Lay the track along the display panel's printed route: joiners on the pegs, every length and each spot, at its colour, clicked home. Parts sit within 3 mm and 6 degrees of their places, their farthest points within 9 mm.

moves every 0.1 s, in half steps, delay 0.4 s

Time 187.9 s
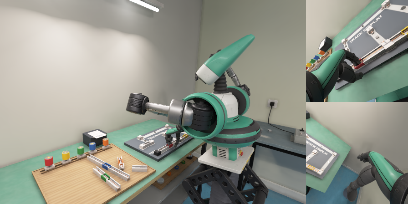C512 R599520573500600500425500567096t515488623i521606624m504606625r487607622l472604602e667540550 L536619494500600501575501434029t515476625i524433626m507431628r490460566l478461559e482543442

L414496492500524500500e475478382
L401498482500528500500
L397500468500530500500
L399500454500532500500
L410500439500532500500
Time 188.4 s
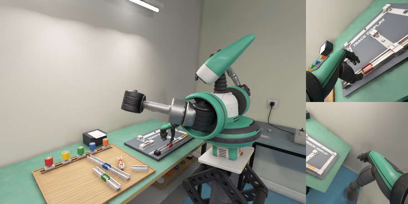C512 R599520573500600500425500567096t515488623i521606624m504606625r487607622l472604602e667540550 L526613496501600500568500427036t515478625i524428625m506427625r490460566l478461559e477538428

L421500428500532500500
L433500416500530500500e566552345
L441500408500530500500
L452500399498528501500
L464500396500528500500
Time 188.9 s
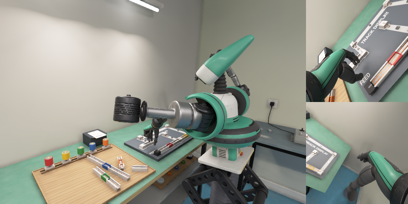C512 R599520573500600500425500567096t515488623i521606624m504606625r487607622l472604602e666540550 L501612487500600500547500412036t515478625i524427626m507427625r490460566l478461559e478539390

L478500394500528500500
L485500395500528500500
L496502406498524501500e599532446
L502506419498520501500
L506512439497516499500
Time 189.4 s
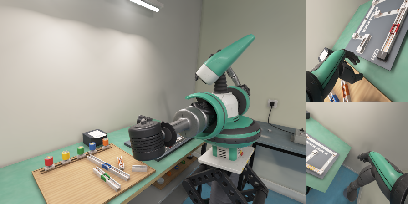C512 R599520572500600500425500567096t515488623i521606624m504606625r487607622l472604602e667540550 L487612463500600500524500403036t515478625i524427626m507427625r490460566l478461559e499551356

L504516455497512499500
L501514473
L501512487
hold
hold
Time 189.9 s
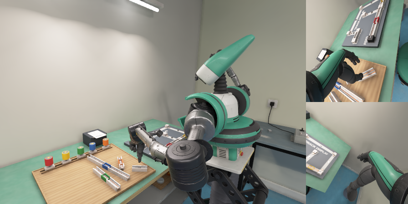C512 R599520573500600500425500567096t515488623i521606624m504606625r487607622l472604602e666540550 L486613441499600501505501400036t515479625i524427626m507427625r490460566l478461559e523559342

hold
L500504500
L498510501500502500500
L498518501
L498526501
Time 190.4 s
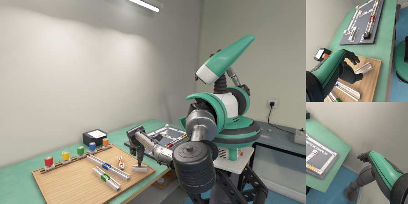C512 R599520573500600500425500567096t515488623i521606624m504606625r487607622l472604602e666540550 L486616438499600500503500400036t515478625i524427626m507427625r490460566l478461559e526559341

L500530500e493504505
L500530500
L500522500
L500516500
hold
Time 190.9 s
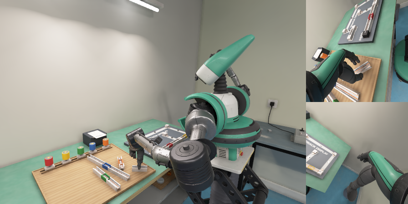C512 R599520573500600500425500567096t515488623i521606624m504606625r487607622l472604602e666540550 L486620438499600500502500400036t515478625i524427626m507427625r490460566l478461559e524558342

hold
hold
Lt500493500i500507500m500506500
L500500500i500512500m500511500
Lt500493500i500506500m500511500
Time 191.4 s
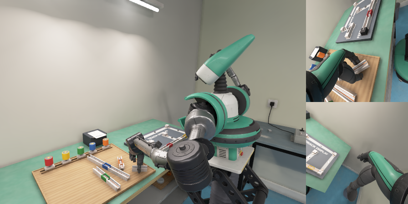C512 R599520573500600500425500567096t515488623i521606624m504606625r487607622l472604602e667540550 L486624438500600500502500400036t515478625i524427626m507427625r490460566l478461559e523558342

Lt500494500i500506500m500505500
Lt501494498i500504499m500502499
Lt502481493i499511496m499508496r500500498l501500498
Lt503471488i498515494m499513493r500500497
Lt503473490m499512494l501500497
Lt504471489i497515495m499514494r500500497
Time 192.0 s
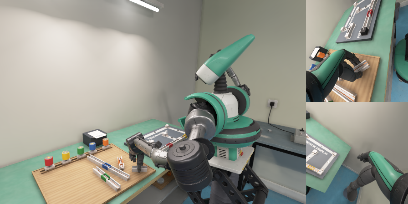C512 R599520573500600500425500567096t515488623i521606624m504606625r487607622l472604602e667540550 L486624438499600500502500400021t515472625i524436626m507437626r490460566l478461559e523558342

Lt504470488r500500497l501500498
Lr500500497l500500498
Lt503472489m500513495r500500497l500500498
Lt503474490i498515495m500512495l500500498
L500498500t503476491i498514495m500511495r500499497l500499498
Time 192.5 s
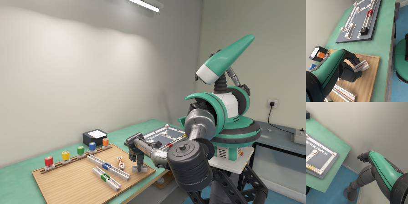C512 R599520573500600500425500567096t515488623i521606624m504606625r487607622l472604602e667540550 L486624438499600500502500400018t515470624i524438625m506437625r490460562l479461556e523558342

L500494500t503477492i498513496m499511495l500499498
L501490502t503478493i498512496
L501482508500502500500t503479493m499510496r499499499l500499499
L503472516498504501500t502480493i498511496
L503462532498508501500m499509496l500499499
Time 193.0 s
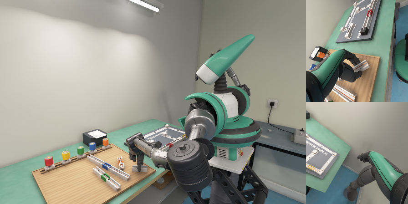C512 R599520573500600500425500567096t515488623i521606624m504606625r487607622l472604602e667540550 L486624438499600500502500400018t515470624i524438626m507437625r490460558l479460553e523558342

L503458547496512502500r500499499l500499499
L503462566494518502500t503477492i498512496m499510495
L505468583494522502500t503475491i498513495m500511495r500498499
L507478597494524502500i498514495
L510486603495526504500t503474490m500512495
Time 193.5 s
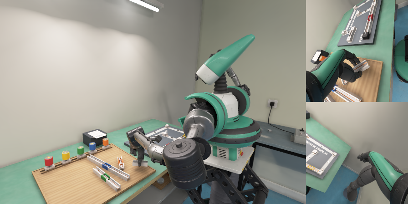C512 R599520573500600500425500567096t515488623i521606624m504606625r487607622l472604602e667540550 L486618443499600499498499400018t515471624i524438625m506437625r490459557l478459551e520557343

L509494607493528505500
L509498607493528505500e409450627
L509500607496528506500e428452630
L509500607496526506500
L511500606496528506500t503475491m498511495
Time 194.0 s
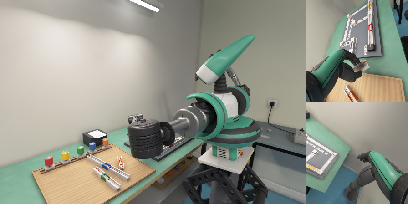C512 R599520573500600500425500567096t515488623i521606624m504606625r487607622l472604602e667540550 L488612465496600494478494403018t515470624i524438625m507437625r490457556l478458551e495549360

L511500606496528506500
L510500604496528506500t503476492i497513496
L509500601498526505500
L509500590498524505500e502500600
L508502575500520504500e507500582
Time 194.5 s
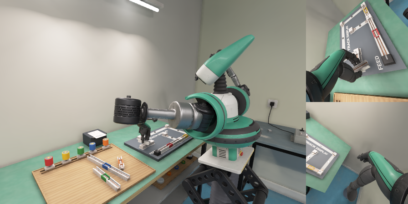C512 R599520573500600500425500567096t515488623i521606624m504606625r487607622l472604602e666540550 L491612492489599490455487412018t515470624i524438625m506437625r490457556l478458551e477539393

L507504556500514504500t503478492i498513495
L504510540499510503500i498512496m500510496
L501512522501506502500t503478493
L500508511t503477492i499513496
L499504503501502502500t503476491i499513495
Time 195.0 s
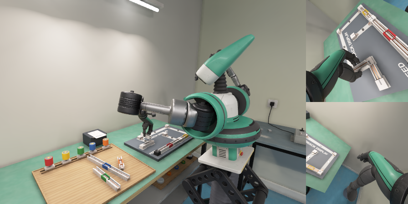C512 R599520573500600500425500567096t515488623i521606624m504606625r487607622l472604602e666540550 L493612515484598490439482423018t515470624i523438626m505437625r490457556l478458551e476538420

L500502500
L499500498500500500500
hold
L500500500i497514495m500511495
Lt503475491m500512495
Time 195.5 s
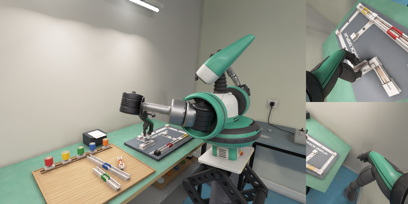C512 R599520573500600500425500567096t515488623i521606624m504606625r487607622l472604602e667540550 L493614519482598491436481426018t515470624i524438625m506437625r490457556l478458551e477540427

hold
L499504498503500503500
L497512497509498505500
L498516496509496507500
L502510495506498504500
L505504496
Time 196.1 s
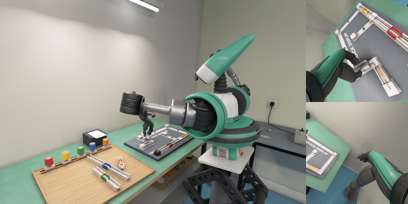C512 R599520573500600500425500567096t515488623i521606624m504606625r487607622l472604602e667540550 L493615519482598491436481425018t515470624i523438625m507437625r490457556l478458551e477540427

L504504498
L502508499496500495500
L498510501490500487500
L496512502487500484500
L496516502487500486500
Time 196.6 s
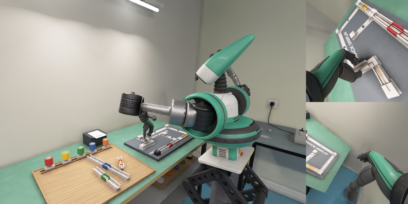C512 R599520573500600500425500567096t515488623i521606624m504606625r487607622l472604602e667540550 L493617519479598496438483424018t515470624i523438625m507437625r490457556l478458551e476540425

L496514500493500490500
L492510492502500490500
L491506489512500488500
L492506491519500483500e492524462
L495508493516500487500
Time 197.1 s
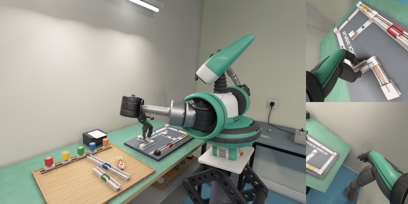C512 R599520573500600500425500567096t515488623i521606624m504606625r487607622l472604602e667540550 L493620519487599488436483425018t514470624i523438625m507437625r490457556l478458551e477544428

L496506495508500492500
Lt504476492
hold
hold
Lt503482494i499511496m499509496
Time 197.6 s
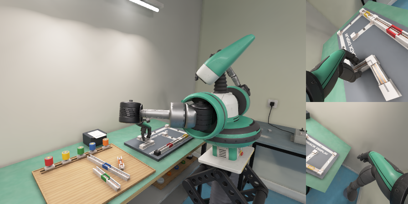C512 R599520573500600500425500567096t515488623i521606624m504606625r487607622l472604602e667540550 L492622518499600497435497424018t514470624i523437625m507437625r490457556l478458551e476549423

Lt501494498i500504499m500503499
Lt500501500i500499500m500499500
Lt500501500
Lt500502500i499499500m500499500
Lt500503500i499498500m500499500
Lt500504500i500497500m500497500
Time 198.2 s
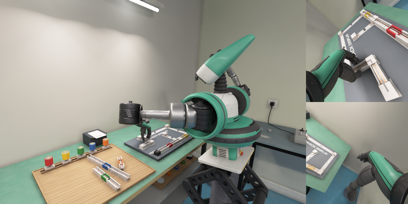C512 R599521573500600500425500567096t515488623i521606624m504606625r487607622l472604602e667540550 L492622518500600498435499424019t514471624i524437625m507436625r490457556l478458551e476550422

Li500497499
Lm500498499
Li500499500
Lr500501502l500501501
L503494501t501500500r500502506l501502505
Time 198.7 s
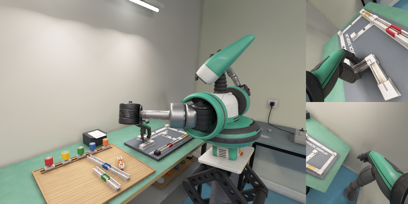C512 R599520573500600500425500567096t515488623i521606624m504606625r487607622l472604602e667540550 L491622518500600498435498424027t514475624i523432626m507432625r490457556l478458551e475550422

L503488503m500500501r500502504l500502504
L502478504i501500500r500502506l501501506
L501474502r500501505
L497476497502500499500r500501505l501500504
L492484491502502499500r500500502l500500502
L484492483504502498500r500500501
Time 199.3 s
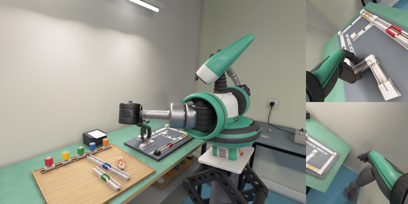C512 R599520573500600500425500567096t515488623i521606624m504606625r487607622l472604602e667540550 L492621518500600498435498424030t515475624i523431625m507431625r490459560l478460554e475550422

L482498477504502498500
L485506480504502498500
L490510487
L495514493
L497516499
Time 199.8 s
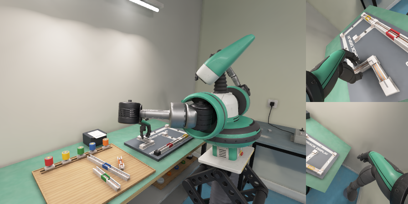C512 R599520573500600500425500567096t515488623i521606624m504606625r487607622l472604602e667540550 L490617517500600499434499425030t515475624i524431625m507431626r490460566l478461559e475549420

L499522498
L498524496
L495532493e501506502
L495540493m499498501
L492542491
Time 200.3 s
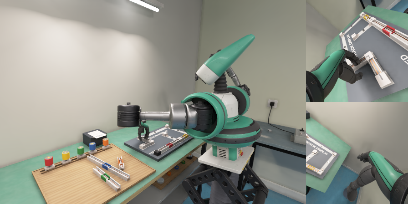C512 R599520573500600500425500567096t515488623i521606624m504606625r487607622l472604602e667540550 L488619514501600501434501425030t515475624i524431625m507431625r490460566l478461559e475551416

L491542489m499497502
L491542489m499497503
L492542491m499497503
Lm499497504
Li500502501
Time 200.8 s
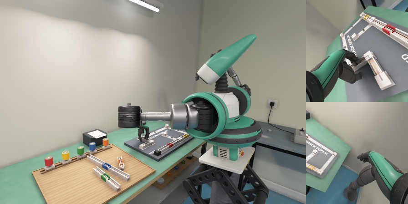C512 R600520572499600500425499567096t515488623i521606624m504606625r487607622l472604602e667540550 L488620514502600505434504425028t515475624i524431625m506433623r490460566l478461559e475552416

hold
L496530495
L500510500
L502498504i500503500
L502494504i500502499
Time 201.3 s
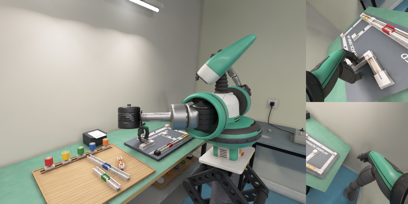C512 R600520572499600500425499567096t515488623i521606624m504606625r487607622l472604602e667540550 L487620513502600505434506425030t515475624i524430625m506431625r490460566l478461559e475552415

L500486500
L499476498i499502499
L496470491499502503500t500503501i500497500m500496500
L490470478500506500500i500496500m501498498
L482476460500510500500t500503500i500496500e498486466
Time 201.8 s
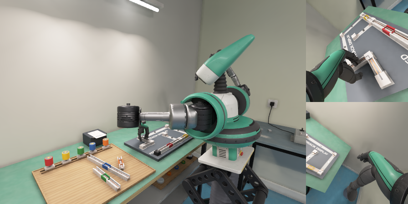C512 R599520573500600500425500567096t515488623i521606624m504606625r487607622l472604602e666540550 L488620514501600502434502425029t515475624i524431626m506431627r490460566l478461559e475551416

L475484441500512500500i500498500e499490457
L468492427498516501500e501496447
L462496412498520501500e504502439
L460500402499524498500e507504436
L457500396499524498500e510504437
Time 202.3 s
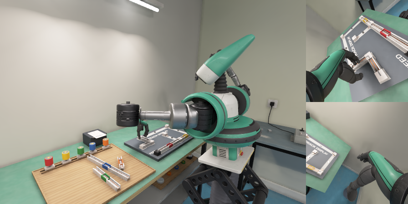C512 R599520573500600500425500567096t515488623i521606624m504606625r487607622l472604602e667540550 L486613509500600501431501428035t515478625i524429625m506427626r490460566l478461559e475548412

L455500397497524499500e511502441
L455500397498524501500e513502444
R500500500 L456502399498526501500e513502451
L456500399498524501500e515500454
L460502404497522499500e517500458
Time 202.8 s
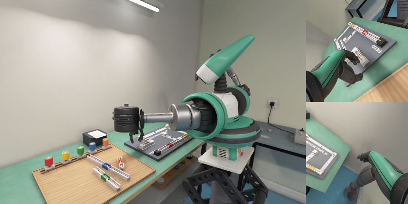C512 R599520573500600500425500567096t515488623i521606624m504606625r487607622l472604602e667540550 L476612487500600502419501441036t515479624i524428625m506427625r490460566l478461559e476548396

L465504415499520498500e512502468
L471508432499516498500
L479516450498512501500
L486516467498508501500
L493514483
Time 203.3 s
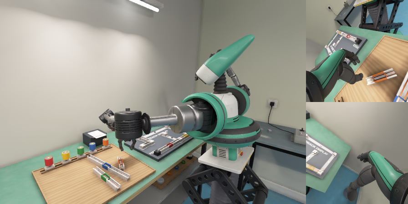C512 R599520573500600500425500567096t515488623i521606624m504606625r487607622l472604602e666540550 L465612462499600501409500458036t515479624i524428625m506427625r490460566l478461559e480548383

L498508494
hold
L500500500
hold
hold
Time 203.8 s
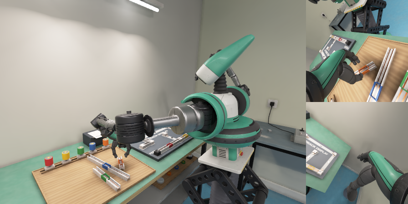C512 R599520573500600500425500567096t515488623i521606624m504606625r487607622l472604602e666540550 L460615450500600501405500467036t515479624i524428625m506427625r490460566l478461559e481549379

L500504500
L500510500
L498518501
L498526501
L497530499500502500500
L499530498
L500522500501500502500
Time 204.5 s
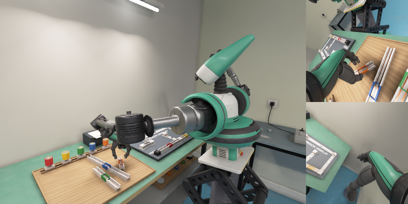C512 R599520573500600500425500567096t515488623i521606624m504606625r487607622l472604602e666540550 L460617450500600501405500467036t515479624i524428625m506427625r490460566l478461559e481550380

L502514499
hold
L500502500
Lt500497500i500503500m500503500
Lt500492500i500508500m500509500
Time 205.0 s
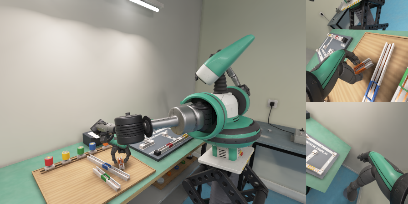C512 R599520573500600500425500567096t515488623i521606624m504606625r487607622l472604602e666540550 L460623450500600501405500468036t515479624i524428625m506427625r490460566l478461559e481551381

Lt500496500i500504500m500503500
Lt501490498i500504499m500505498r500500499l501500499
Lt500499500i500502500m500503500r500500501l501500500
Lt500498500i500504500m500505500
Lt500498500i500501500m500501500r500500501
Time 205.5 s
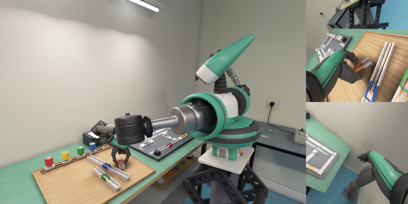C512 R599520573500600500425500567096t515488623i521606624m504606625r487607622l472604602e666540550 L460624450499600501405500468027t515474624i524433625m506433626r490460566l478461559e481552381

Lt502483495i499506498m499505497r500500497l500500498
Lt503471489i498511496m499511495
Lt504469487i498515495m499514494r500500497l500500497
Lt503469487i498517494m499516493r500500497
Li498518494r500500497l501499498
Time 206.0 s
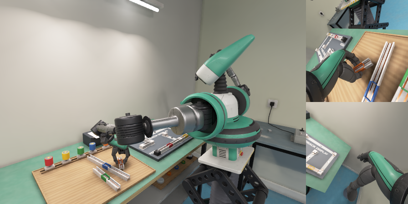C512 R599520573500600500425500567096t515488623i521606624m504606625r487607622l472604602e666540550 L460624450499600501405500468021t515472624i524435625m506435625r490460566l479461559e481552381

Lm500516493r500500497l501499498
Li498517494r500500497l500499498
hold
Lr500499497l500500498
L500496500
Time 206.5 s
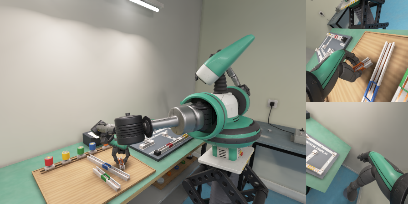C512 R599520573500600500425500567096t515488623i521606624m504606625r487607622l472604602e666540550 L460624450499600501405500468018t515469624i524436625m505436625r490460561l479460555e481552381

L500492500t504470487i497515495m499514494l500499498
L503486501
L508476508t504471488r499499499
L518466516500498500500
L530458528499494503500
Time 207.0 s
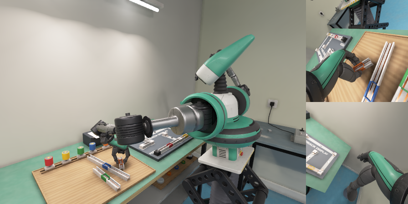C512 R599520573500600500425500567096t515488623i521606624m504606625r487607622l472604602e666540550 L460624450499600501405500468018t515469624i524436625m507436625r490459557l479459552e481552381

L542458543499492503500t503472488r500498499l500500499e501484497
L555462557499490503500i498515495e497484508
L564472568501488502500
L571482574500488504500
L575492578500486504500
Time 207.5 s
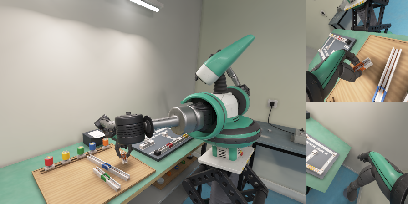C512 R599520573500600500425500567096t515488623i521606624m504606625r487607622l472604602e666540550 L464617454498600501406498465018t515469624i523436625m507436625r490458557l478458551e481550380

L578496580500486504500e485494537
L577498578502486504500e485492541
L577498578501486506500e485492550
L577498578501486506500e485492561
L578500580500486504500e486490569
